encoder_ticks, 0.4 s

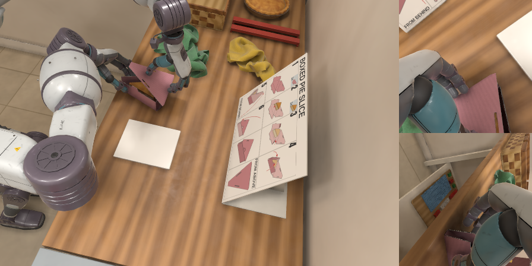R joints 132 22 -98 132 -136 74 -158, 585 129 35, 64 -23 -74, 17 97 -16, 48, tips 23 27 153, 30 103 154, 6 88 154. L joints 148 37 -109 99 104 -80 45, 708 104 87, -53 13 -84, -82 19 54, 72, tips 21 -13 154, 29 -104 154, 6 -107 155. Torso joints 295. Camera 756 -633 857, 9 56 -82, 99 0 10
3554,2299,936,3547,499,2893,253,48,23,27,153,30,103,154,6,88,154,3730,2467,808,3174,3227,1138,2562,72,21,-13,154,29,-104,154,6,-107,155,295

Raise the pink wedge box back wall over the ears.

3555,2300,936,3544,501,2890,250,46,22,28,153,30,103,154,6,87,154,3726,2471,806,3183,3223,1141,2567,72,21,-13,153,30,-103,155,6,-106,154,294
